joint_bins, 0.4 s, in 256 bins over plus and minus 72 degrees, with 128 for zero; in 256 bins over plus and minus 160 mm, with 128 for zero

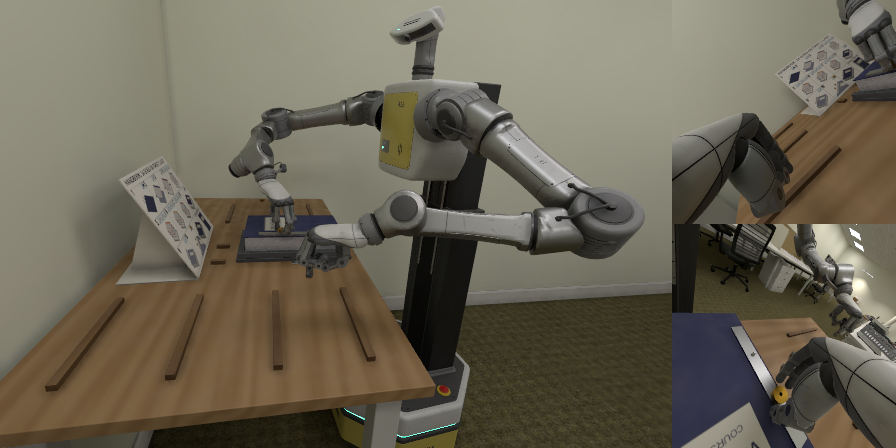R joints 72 39 -88 92 -66 48 116, 479 21 846, -1 0 -100, -40 92 0, 32, tips 15 26 134, 26 74 135, 6 74 135, -11 45 63. L joints -21 62 -10 135 22 -32 32, 469 365 863, 35 -13 -93, -87 32 -38, 0, tips 22 -47 87, 19 -52 134, 6 -47 80, -11 -43 72. Torso joints 708. Base. Camera 619 976 1180, -29 -90 -31, -95 29 6

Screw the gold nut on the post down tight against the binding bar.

128 128 128 127 128 129 125 81 128 129 128 128 128 128 128 127 129 128 127 132 128 128 128 128 128 128 128 0 128 128 128 128 128 128 128 128 128 128 128 128 128 128 128 128
